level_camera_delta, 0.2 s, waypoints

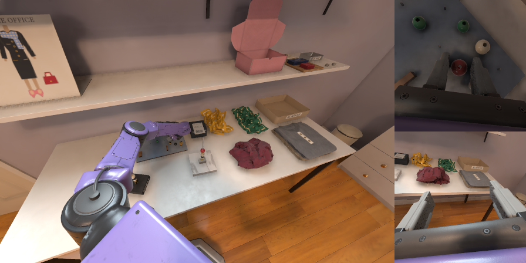R 530 384 -117, 3 12 99, 92 -38 2, 94. L -196 712 654, -54 76 35, 54 0 84, 38. Head 34 45. Camera 1543, 0 71 71, 100 0 0

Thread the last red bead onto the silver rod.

R500500500500500500500 L500500500500500500462
